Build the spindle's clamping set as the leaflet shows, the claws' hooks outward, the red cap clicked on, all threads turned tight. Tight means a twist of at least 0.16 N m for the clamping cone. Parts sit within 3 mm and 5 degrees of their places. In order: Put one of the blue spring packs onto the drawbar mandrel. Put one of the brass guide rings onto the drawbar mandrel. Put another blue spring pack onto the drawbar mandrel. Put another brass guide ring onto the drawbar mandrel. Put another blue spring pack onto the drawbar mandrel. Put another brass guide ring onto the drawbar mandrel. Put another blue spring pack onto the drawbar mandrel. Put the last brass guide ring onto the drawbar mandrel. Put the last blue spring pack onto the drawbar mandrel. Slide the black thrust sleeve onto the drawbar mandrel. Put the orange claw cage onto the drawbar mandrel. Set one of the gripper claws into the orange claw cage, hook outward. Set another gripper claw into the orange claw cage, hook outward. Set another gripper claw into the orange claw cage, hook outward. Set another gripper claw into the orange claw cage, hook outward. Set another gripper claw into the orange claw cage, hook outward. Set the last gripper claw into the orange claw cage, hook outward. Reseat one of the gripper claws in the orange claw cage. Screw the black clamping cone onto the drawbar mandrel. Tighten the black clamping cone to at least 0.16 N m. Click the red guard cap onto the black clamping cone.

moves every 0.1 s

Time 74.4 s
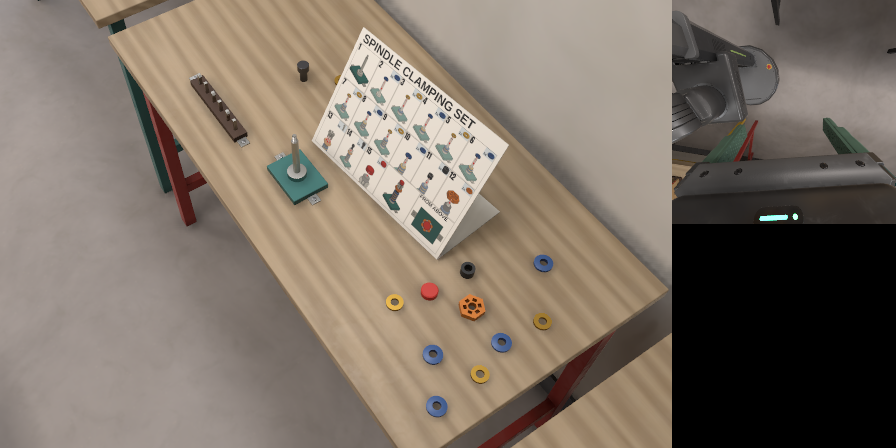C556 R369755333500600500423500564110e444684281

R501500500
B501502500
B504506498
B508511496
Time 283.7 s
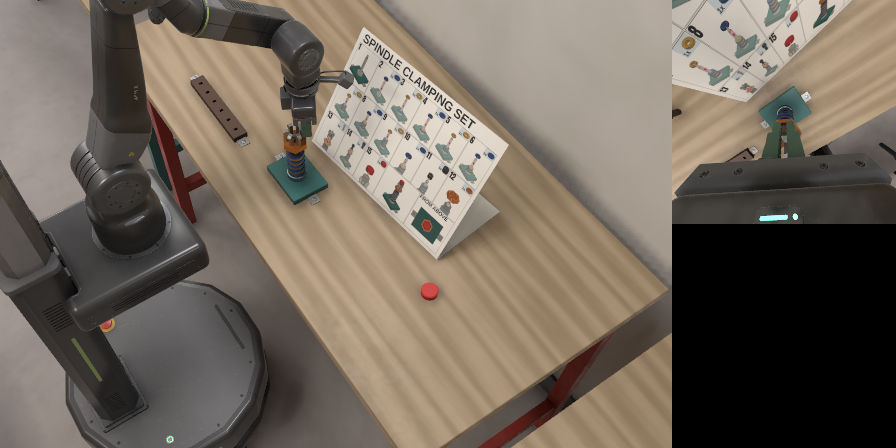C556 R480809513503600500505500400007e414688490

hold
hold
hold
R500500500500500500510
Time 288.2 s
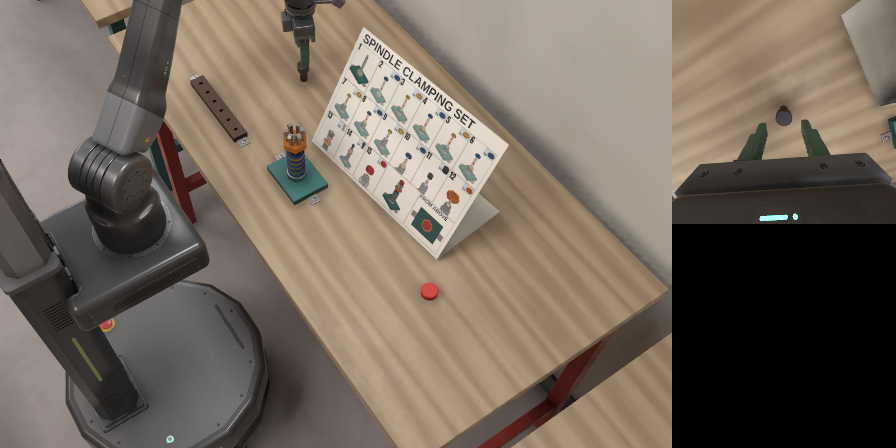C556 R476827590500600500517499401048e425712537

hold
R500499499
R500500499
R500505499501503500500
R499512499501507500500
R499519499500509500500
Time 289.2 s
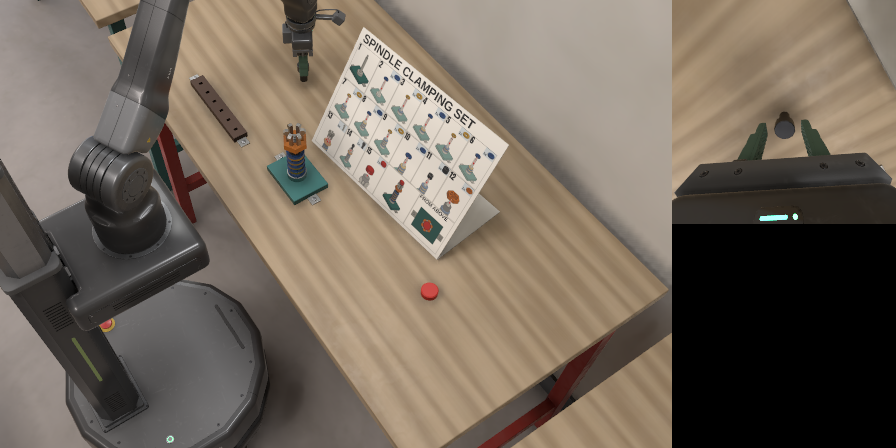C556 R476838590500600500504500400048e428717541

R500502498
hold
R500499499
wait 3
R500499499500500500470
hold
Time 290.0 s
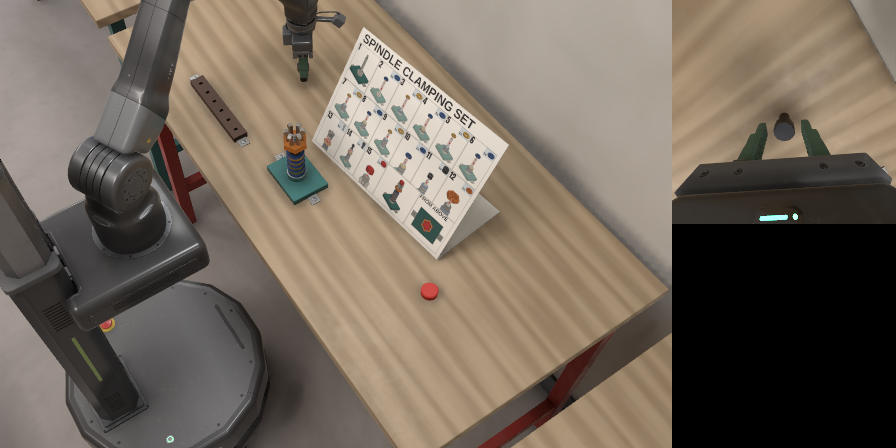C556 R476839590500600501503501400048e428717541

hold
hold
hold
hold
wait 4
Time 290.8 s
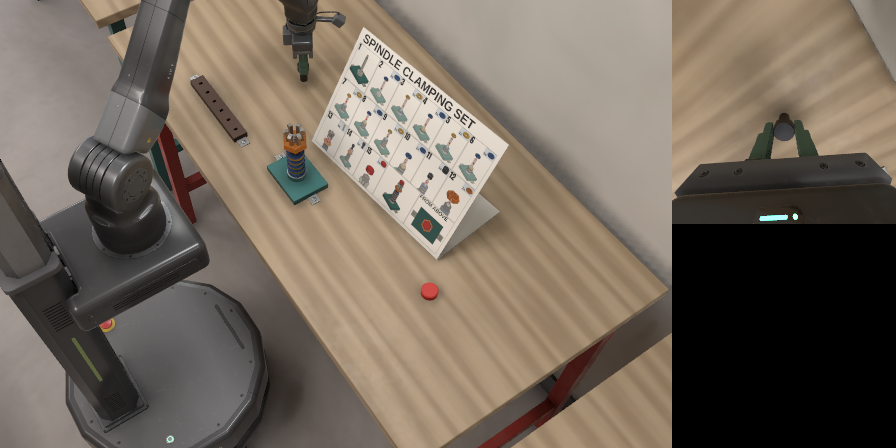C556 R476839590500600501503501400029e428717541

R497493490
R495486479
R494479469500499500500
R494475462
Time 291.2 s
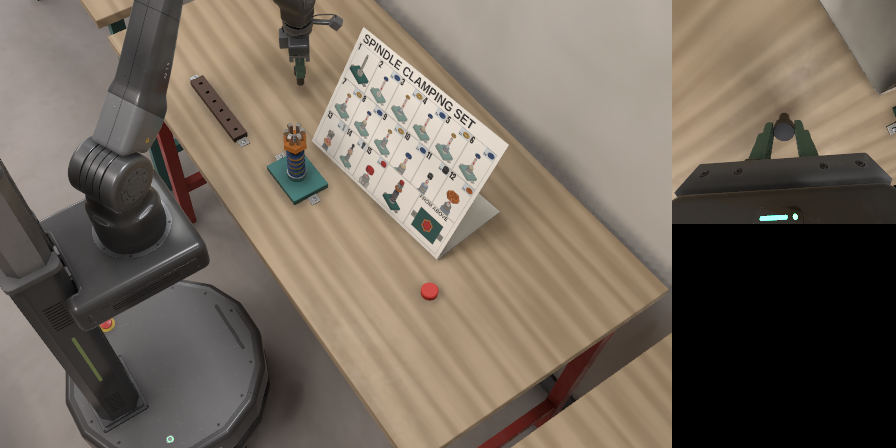C556 R474833580500600501504501400029e426711535

R494472458500498500500
R494472456500498500500
R494472456500497500500
R494472456499496499500
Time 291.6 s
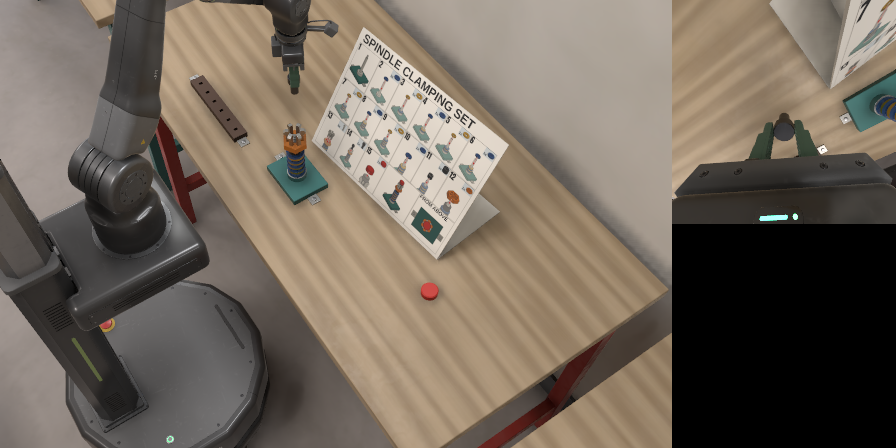C556 R471821562500600501508501400029e421699520

R495471457499496499500
R496471458500496499500
R498470459500495499500
R499469459500495499500
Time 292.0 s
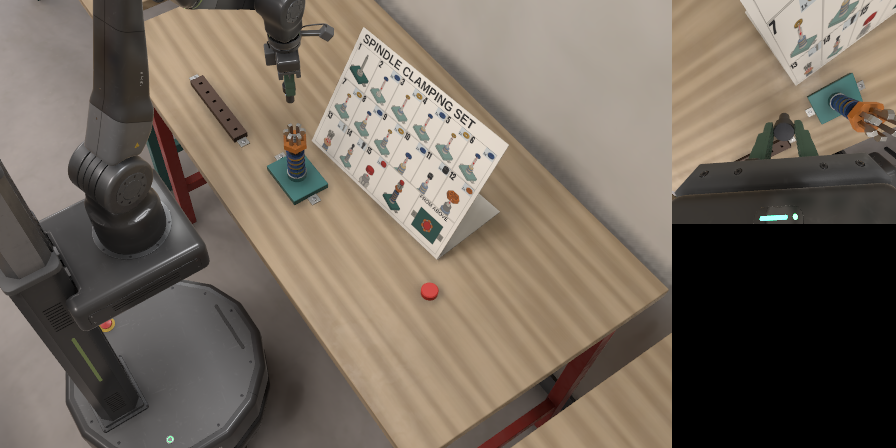C556 R470808544502600501515501401029e413691504

R500468459500496500500
R501469458499497500500
R503473457499498501500
R504477458
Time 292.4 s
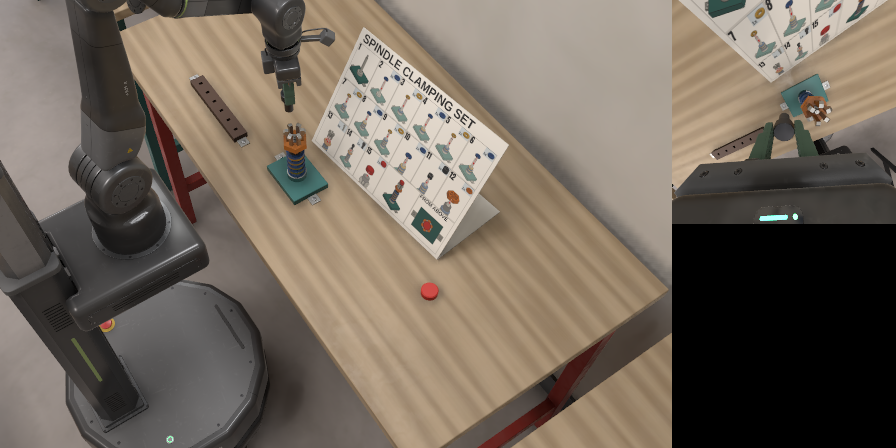C556 R471796526501600501519501402029e405686489

R504485462499500501500
R503493468499501501500
R502499477
R501501485
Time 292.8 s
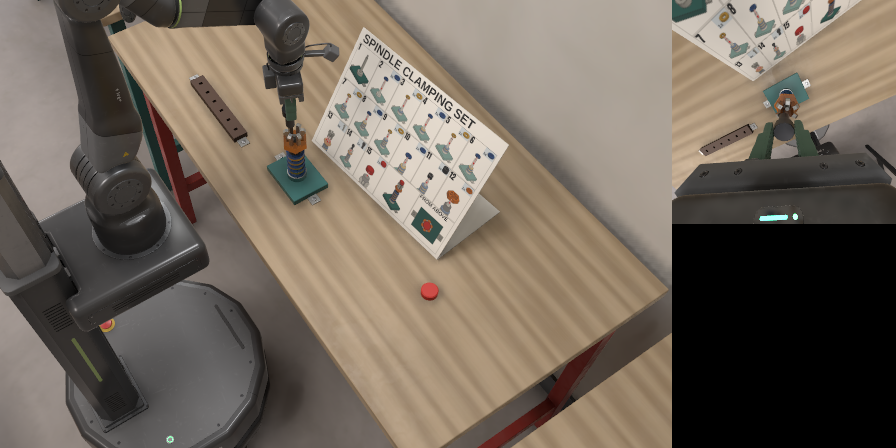C556 R472794513500600501518501402029e401684483

R500501493
hold
R499500500
hold
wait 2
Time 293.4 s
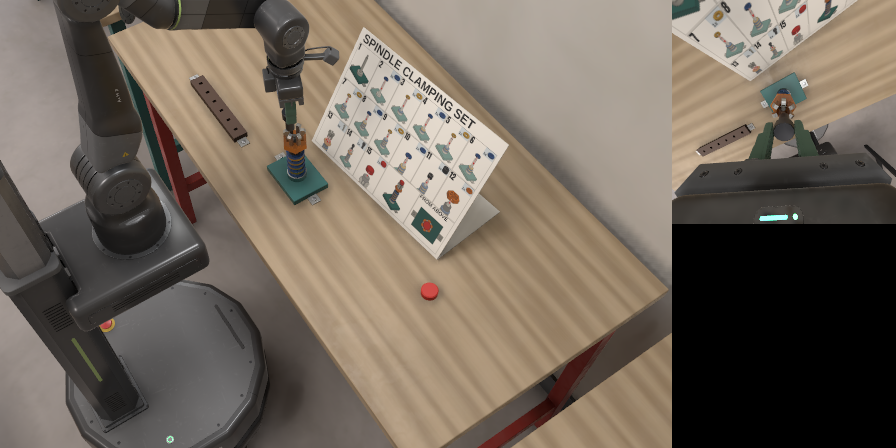C556 R472794512500600500518500402029e401684482

R503498500
R505497501500500501500
R504498501
R503500501
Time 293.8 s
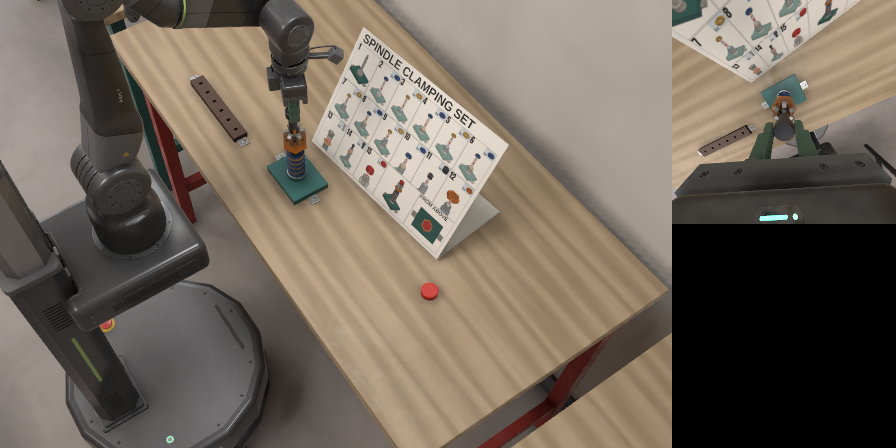C556 R474794513499600500518500402029e402685483

R501503500
R500506500
R499509499
R500511500
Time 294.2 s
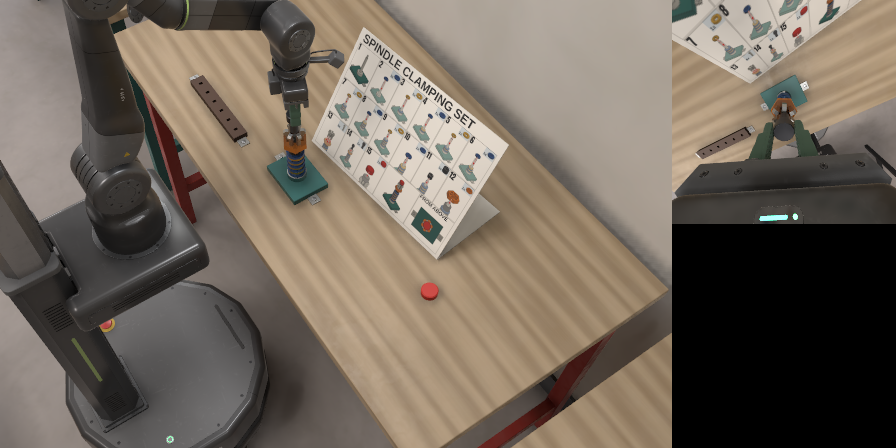C556 R474797513499600500518500402029e404685484

R500511500
R499509500
R499507499
R499506499
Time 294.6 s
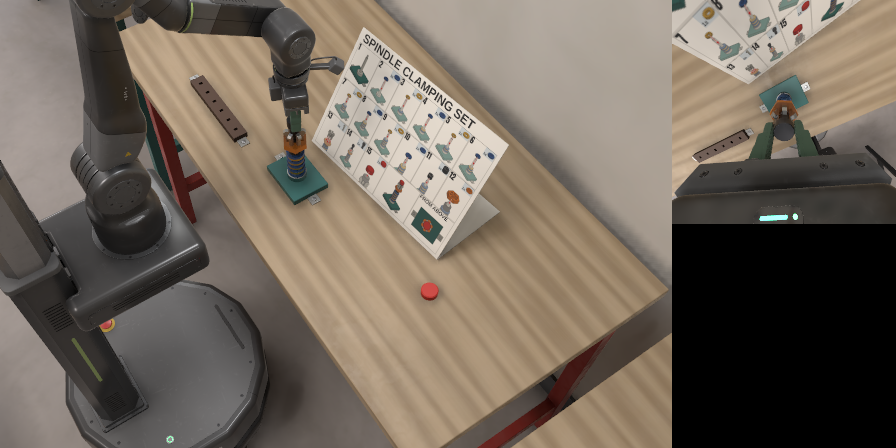C556 R474801513499600500518500402029e406685486

R500505500
R500504500
hold
hold
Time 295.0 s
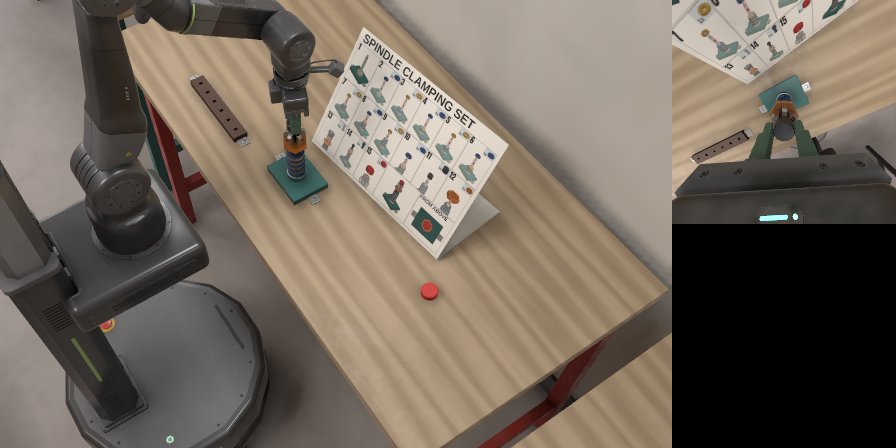C556 R474803513499600500518500402029e408686487

hold
R500499500500522499500
R500500500500545499500
R500500500499554499500
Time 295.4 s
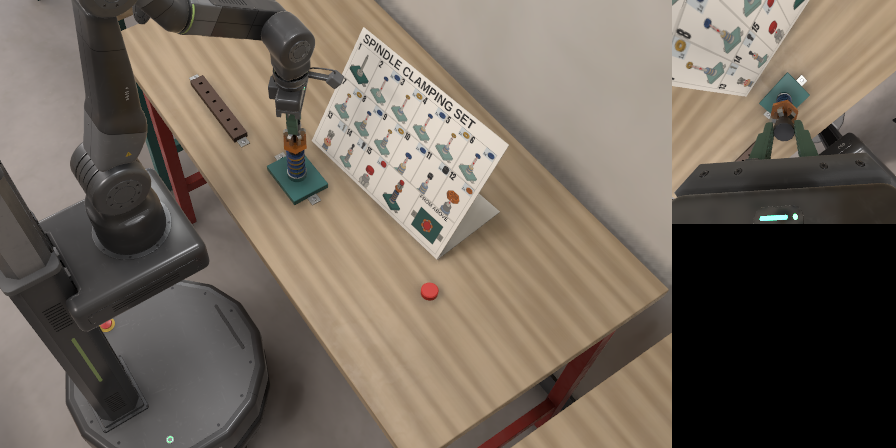C556 R474803513499600500476500403029e407686486

R500500500499554500500
R500500501500554500500
R501500501500554500500
R501500501500554500500
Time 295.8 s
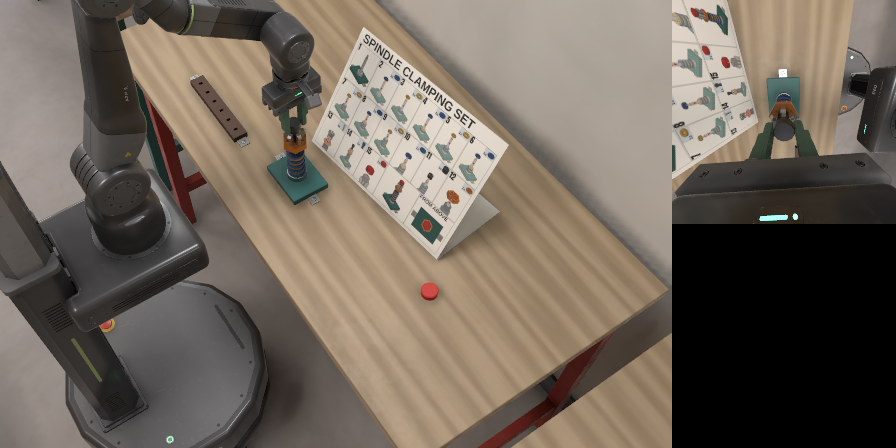C556 R474803512500600500413500450029e407686486

R501500502499555500500
R501500502499555500500
R502500502500554500500
R502500502500554500500
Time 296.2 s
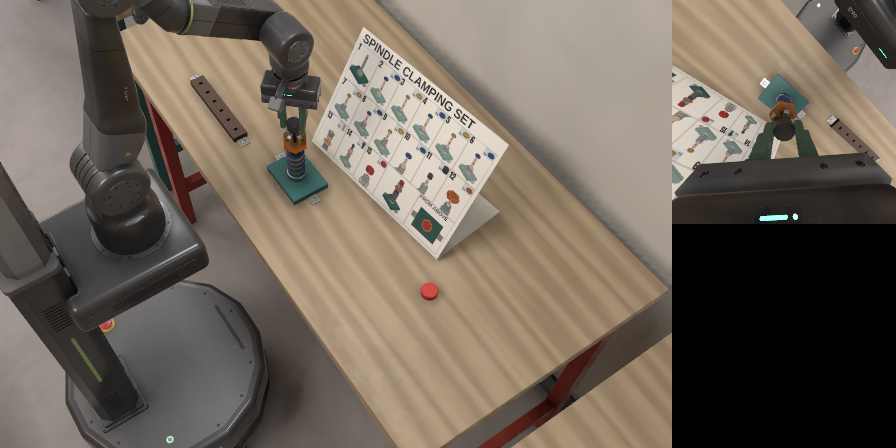C556 R473803512499600500404499528029e407686487

R503500502500554500500
R503500502500554499500
R503500502500555499500
R504500502500555499500
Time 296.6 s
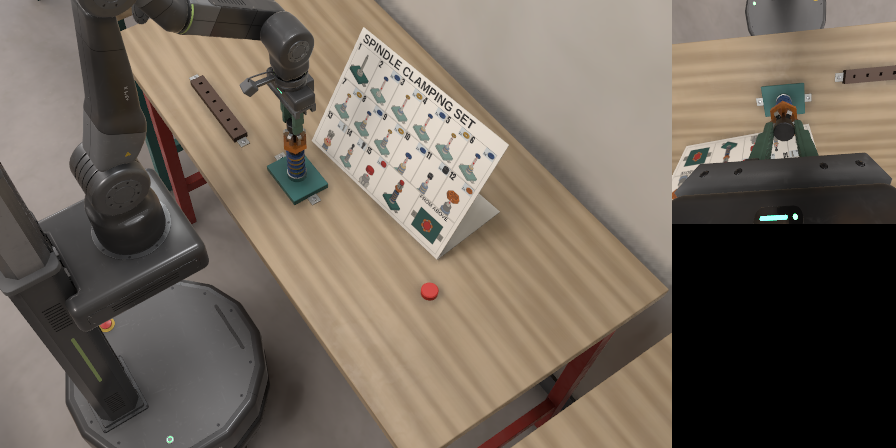C556 R473803512498600500454499589029e407686487

R504500501500554499500
R504500501500554498500
R504500501499555498500
R504500500499555499500
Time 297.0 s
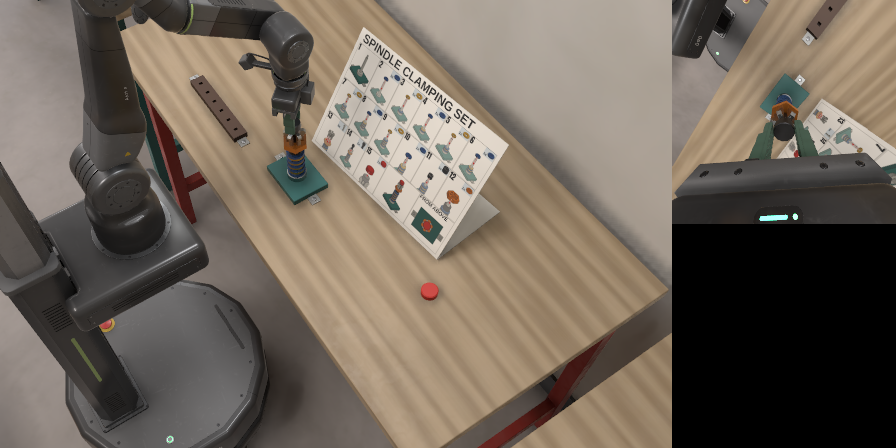C556 R473803513499600500533500594029e407686487

R504500500499554499500
R504500499499554499500
R504500499499554499500
R504499499499554499500
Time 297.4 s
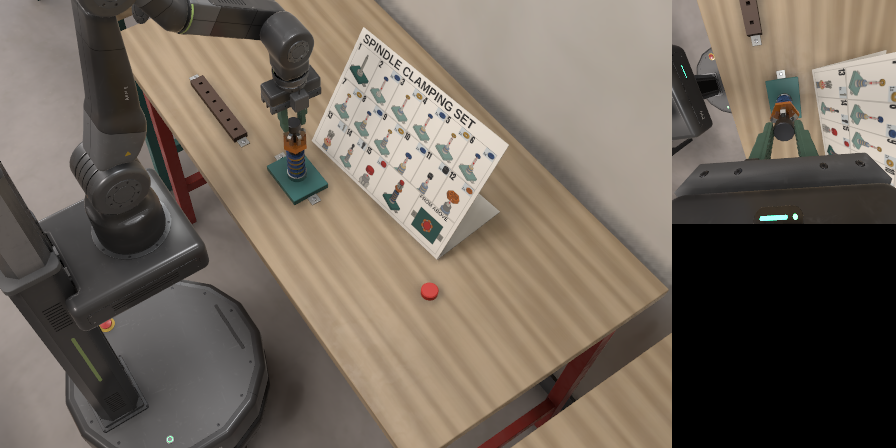C556 R473803513499600501591501542029e407686487

R503499499499554499500
R503499499499554500500
R503499498499554500500
R502499498499555500500
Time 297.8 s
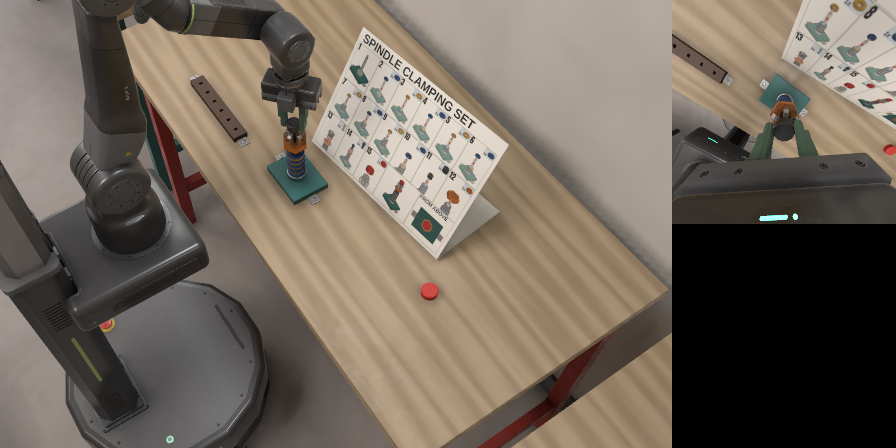C556 R473803513499600501593501463029e407686487

R502499498499551500500
R502499499499532500500
hold
R501499499
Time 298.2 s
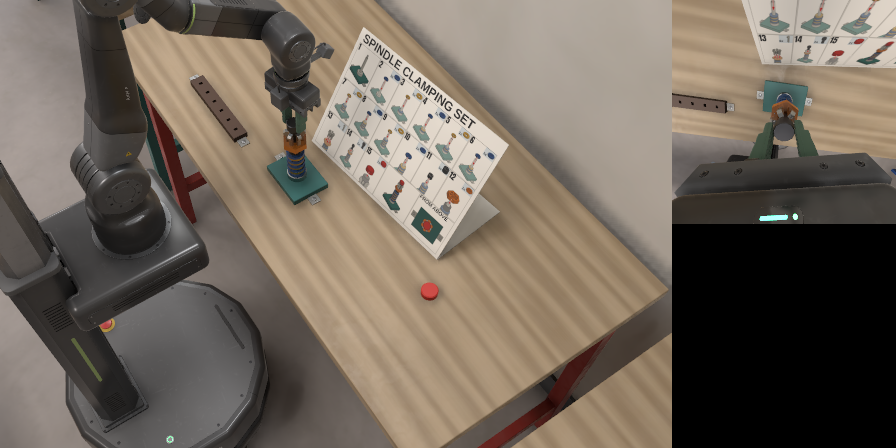C556 R474803513499600500572501430029e408686487

R501499499500500499500
hold
hold
R501500499500500499510
R501500499500500499509
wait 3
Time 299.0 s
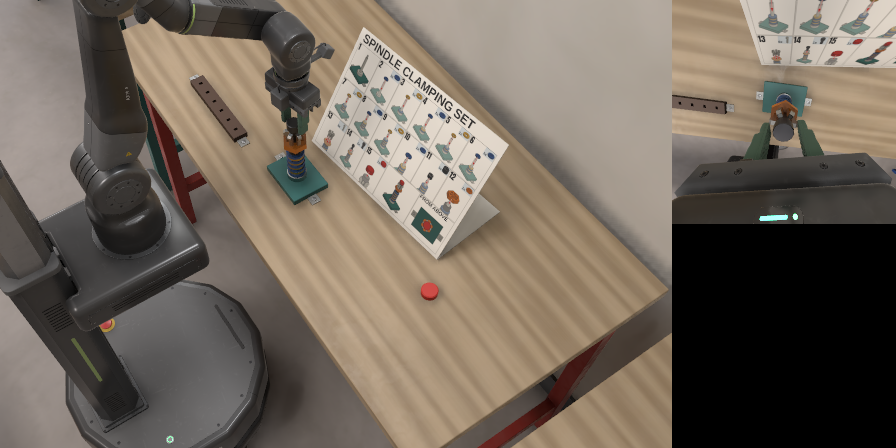C556 R474803513499600500572501430038e408686487

hold
R499499499500496500500
R499499499500477500500
R500500500500456500500
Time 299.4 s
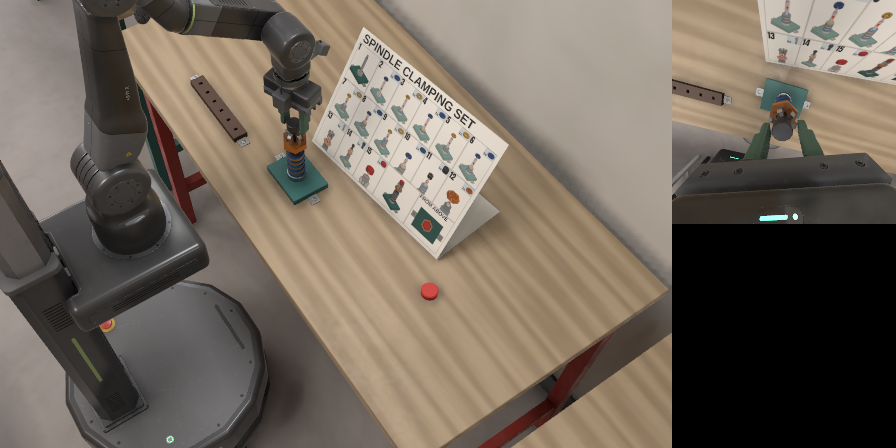C556 R474803513500600500586501449038e408686487

R500500500500447500500
R499500500500445500500
R499499500500445500500
R499499500500445500500
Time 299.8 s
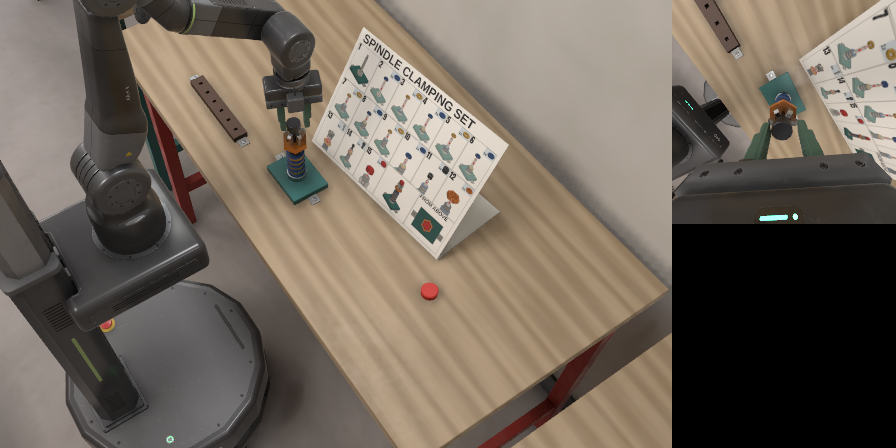C556 R474803513500600500596500528038e408686487

R500499500501445500500
R500500499501445500500
R500500499500445500500
R499500500500445500500
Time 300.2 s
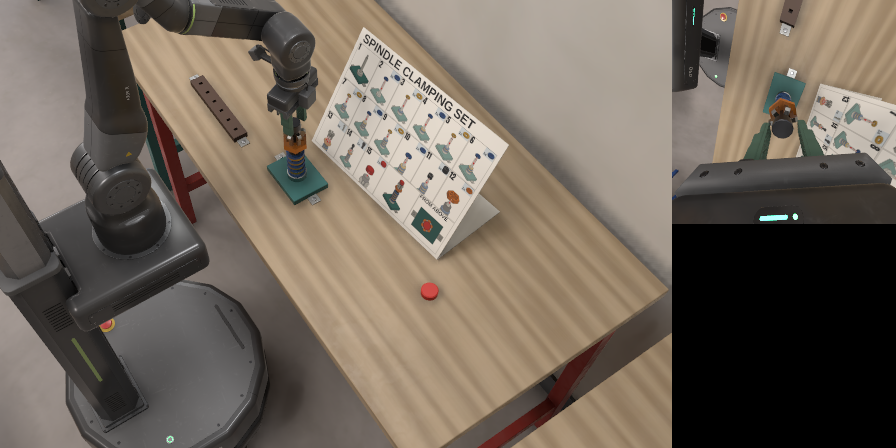C556 R474803513500600500545500589038e408686487

R499500500500445500500
R499499500500445500500
R499499500500445500500
R500500500500445500500
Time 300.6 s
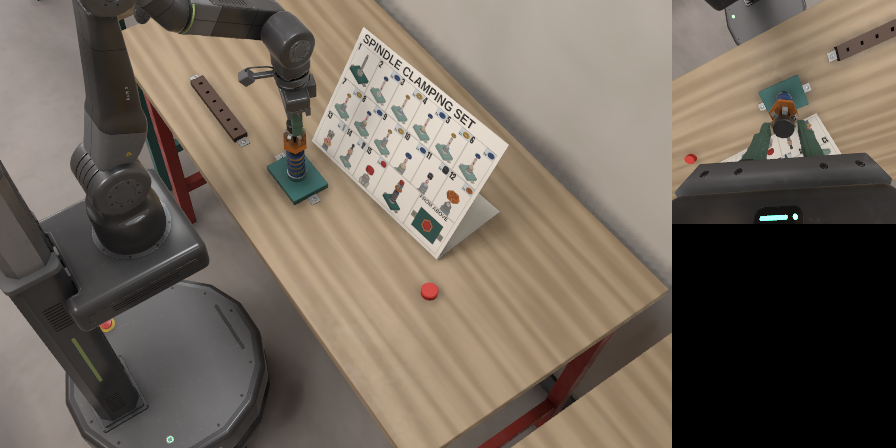C556 R474803513500600500465500594038e407686487

R500500499500445500500
R500500499500445500500
R499499500500445500500
R499500500500445500500
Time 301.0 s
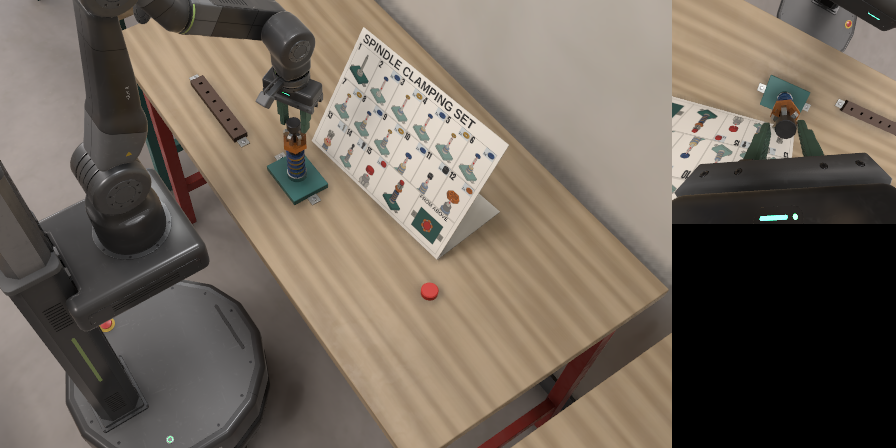C556 R474803513500600500408500538038e408686487

R499500500500445500500
R499500499500445500500
R500499499500445500500
R500499500500445500500
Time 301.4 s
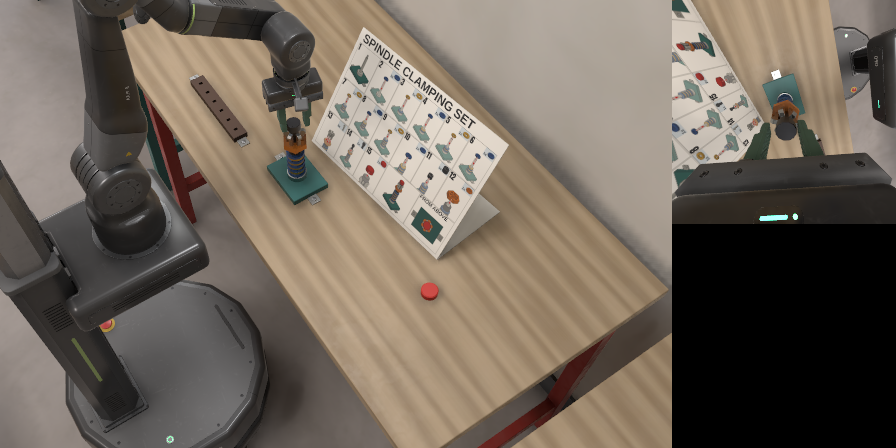C556 R474803513500600500409500458038e408686487

R499500500500445500500
R499500500501445500500
R500499500501445500500
R500499500500445500500
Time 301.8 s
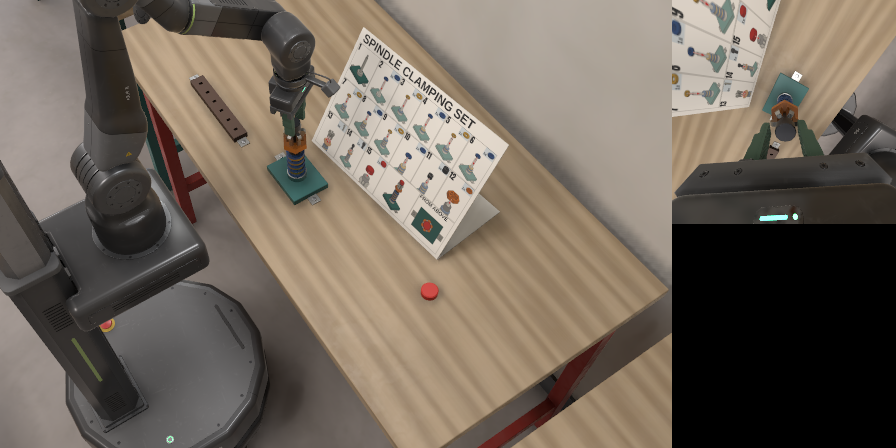C556 R474803513500600500469500405038e408686487

R499500499500445500500
R499500499500448500500
R500499500500468500500
R500499500500488500500
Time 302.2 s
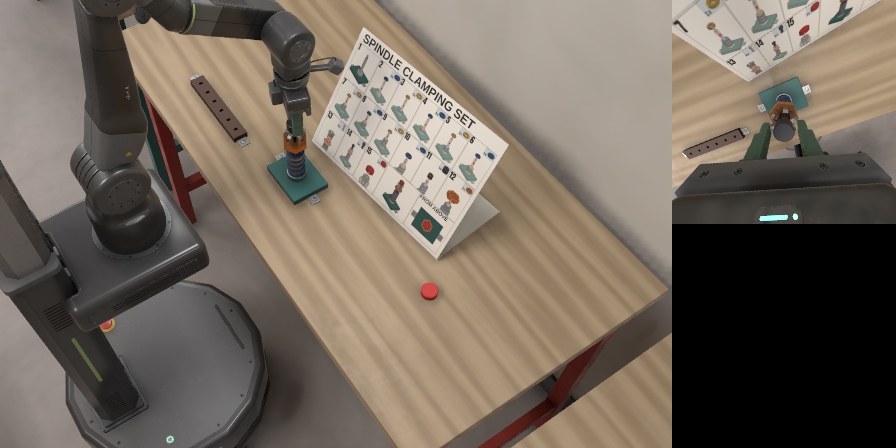C556 R474803513500600500527500404038e408686487

hold
R499500500500500500483
R499500500
hold
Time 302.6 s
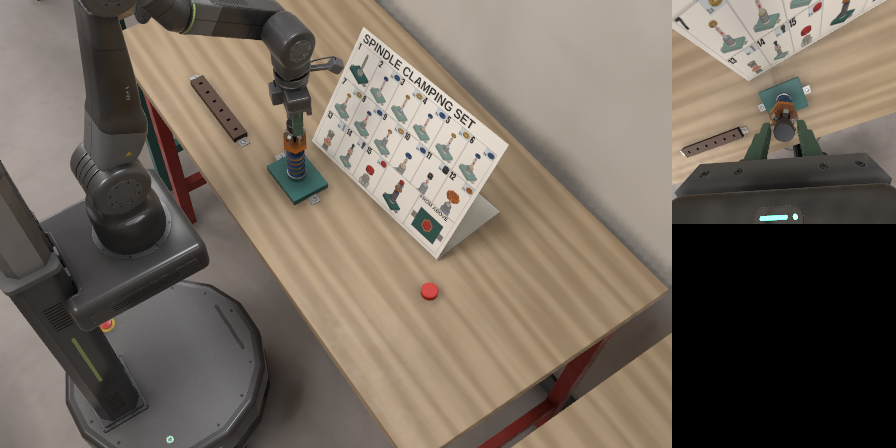C556 R474803513499600500528500404029e408686487

hold
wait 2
R500500499500504500500
R500500499500523500500
R500500499500544500500
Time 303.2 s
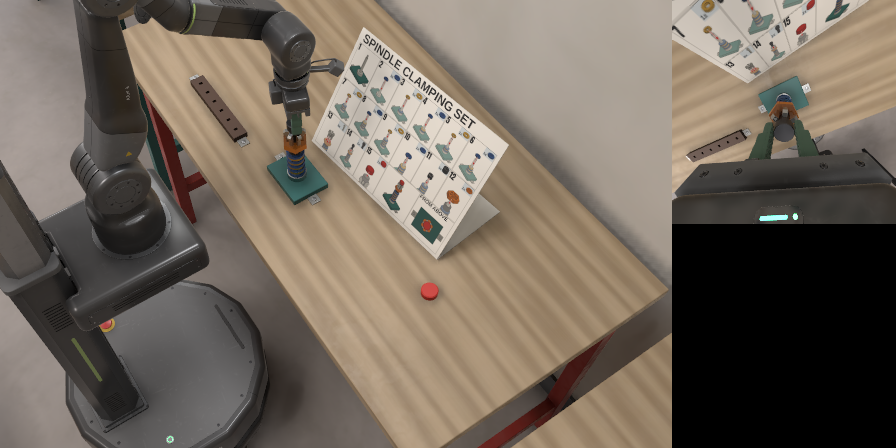C556 R474803513499600500514500401029e408686487

R499500500500553500500
R499500500500555500500
R500500501500555500500
R500500501500555500500
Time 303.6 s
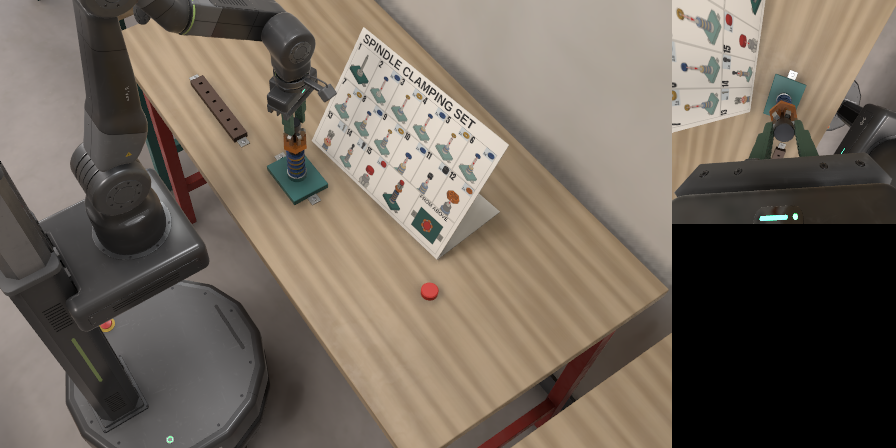C556 R474803512499600500438500421029e408686487

R500500502499555500500
R500500502499555500500
R501500502500555500500
R501500503500555500500
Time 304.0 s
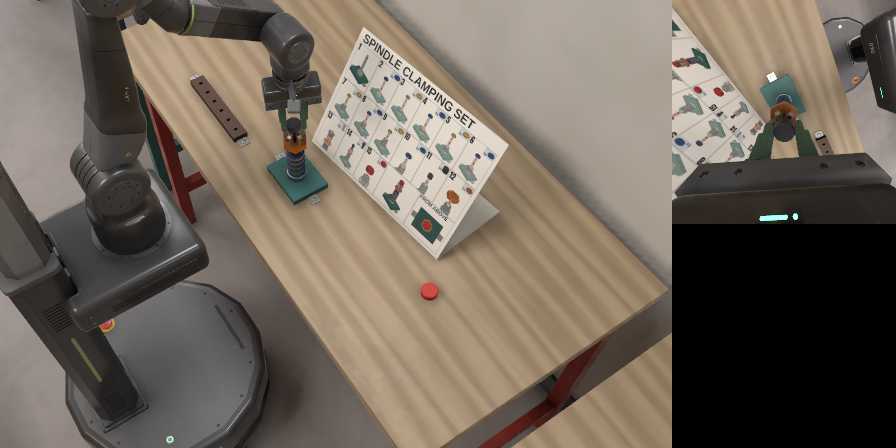C556 R473803512499600500400499491029e408686487

R502500503500555499500
R503500503500555499500
R503500503500555499500
R504500503500555499500
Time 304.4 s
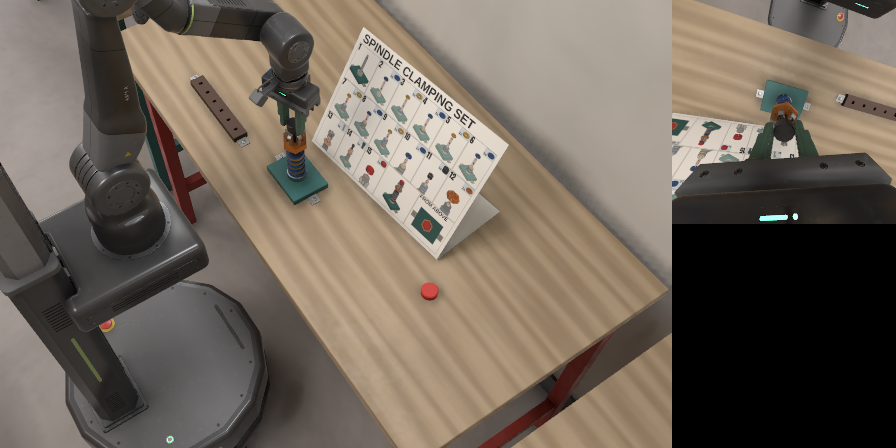C556 R473803512499600499426499567029e408686487

R504500502500556499500
R505500502500556498500
R505500501500555498500
R505500501500555498500
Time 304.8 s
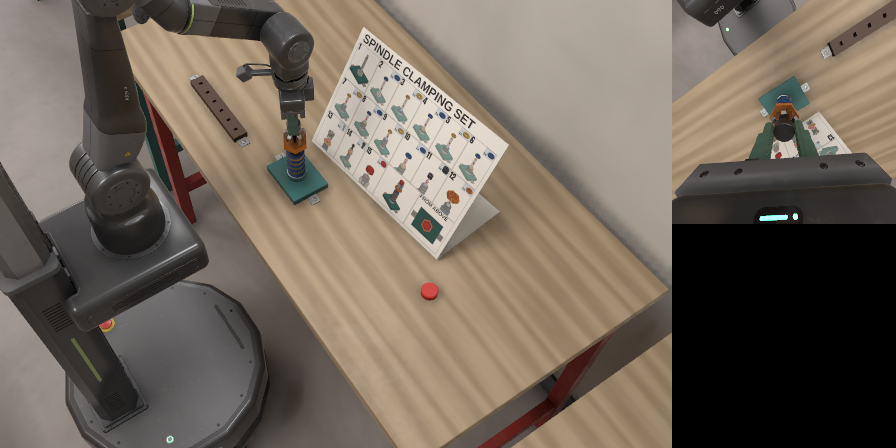C556 R473803513498600500499500600029e408686487

R505500500499555498500
R505500500499555499500
R505500499499555499500
R504500499499555499500
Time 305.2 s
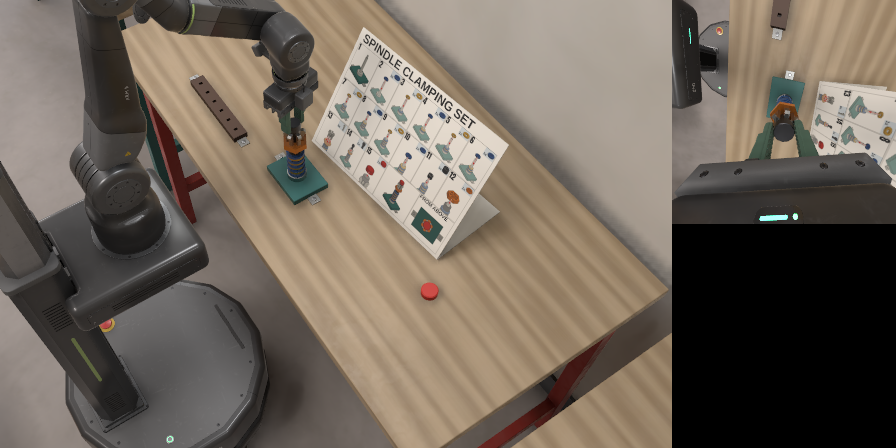C556 R473803513498600500573501569029e408686487

R504500499499555499500
R504500498499555499500
R503500498499555499500
R503499498499555499500
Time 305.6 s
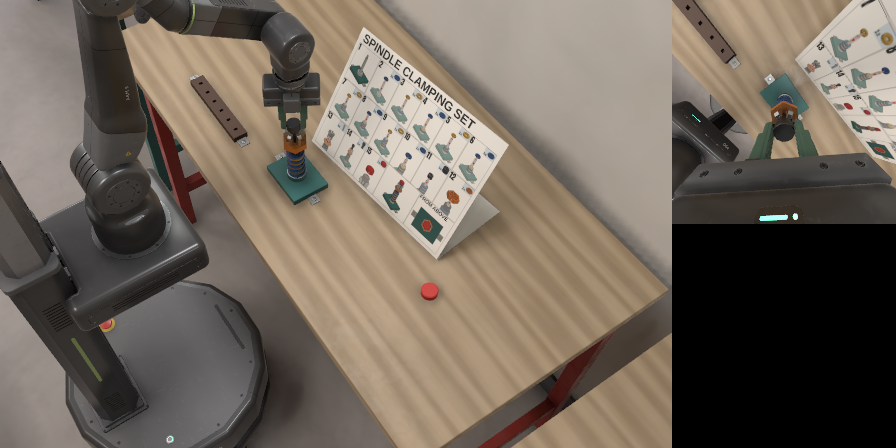C556 R473803513499600501600501493029e408686487

R502499498499555499500
R502499498499551500500
R501499498499532500500
hold
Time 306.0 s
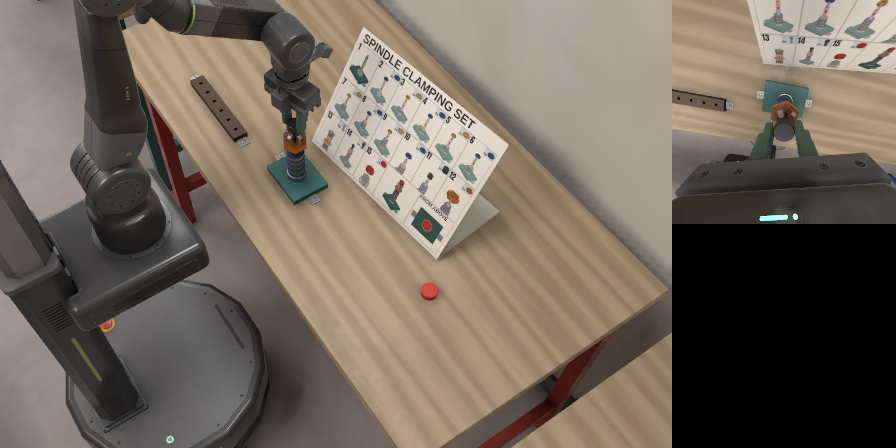C556 R474803513499600501573501432029e408686487

hold
hold
R500500499500500500500
hold
hold
hold
R500500500500500500500
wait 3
R500500500500500500510
R500500500500500500509
hold
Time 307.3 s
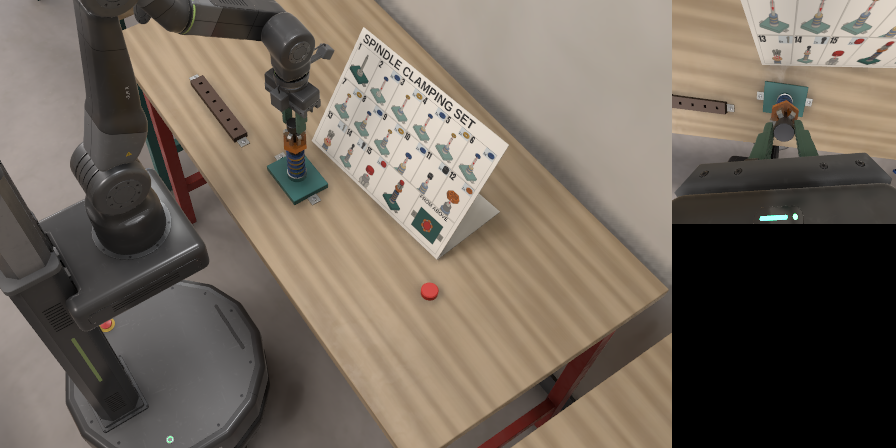C556 R474803513499600501572501430029e408686487

hold
hold
hold
R499499499500494500500
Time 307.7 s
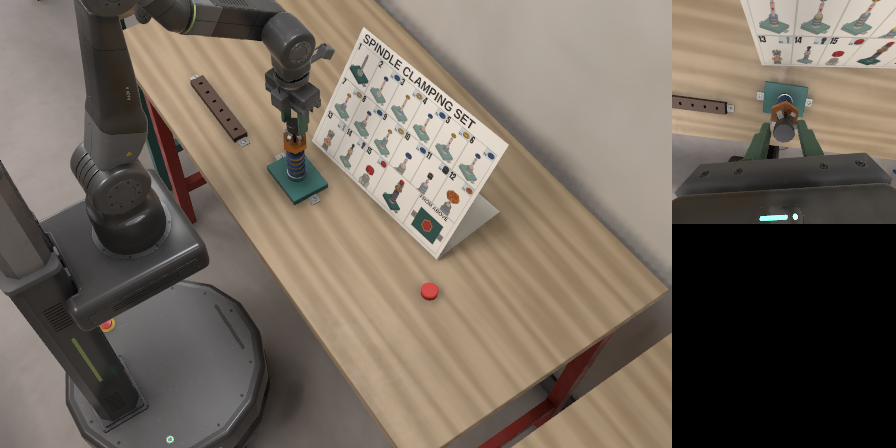C556 R474804513499600501572501431038e408686487

R500499498499474499500
R500499498499455499500
R499500500500447500500
R499500500501445501500
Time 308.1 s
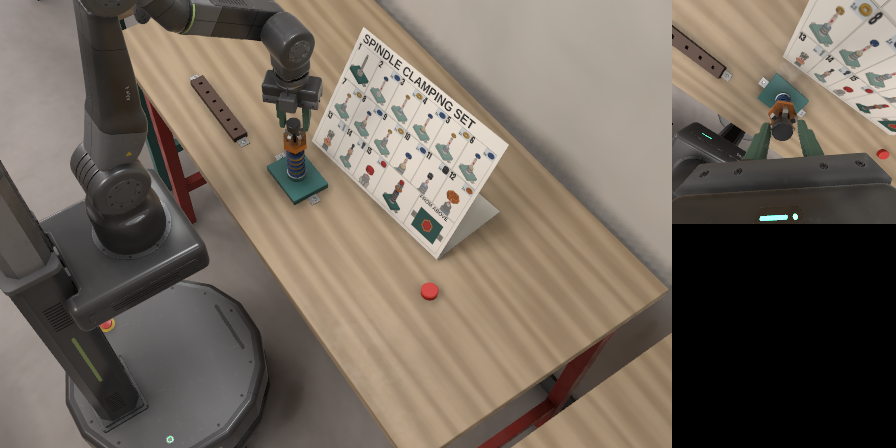C556 R474803513500600500599500489038e408686487

R500500500500445500500
R500499499500445500500
R499499500500445500500
R499500500501445500500
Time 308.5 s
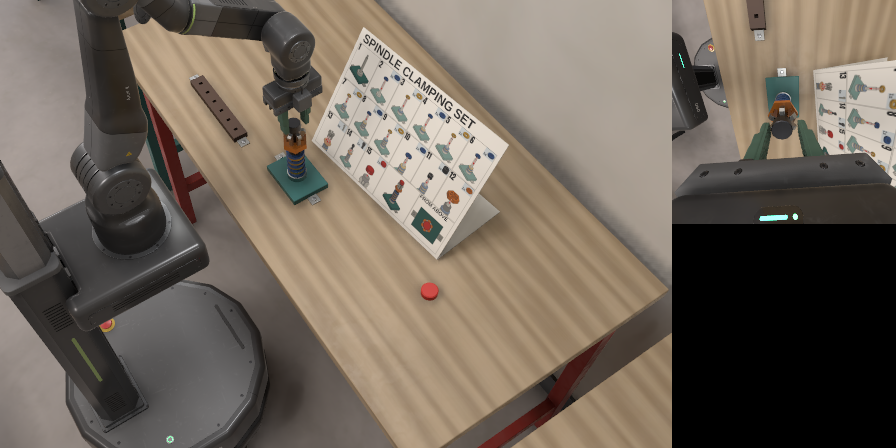C556 R474803513500600500575500566038e408686487

R499500500501445500500
R500499499500445500500
R500499499500445500500
R499500500500445500500
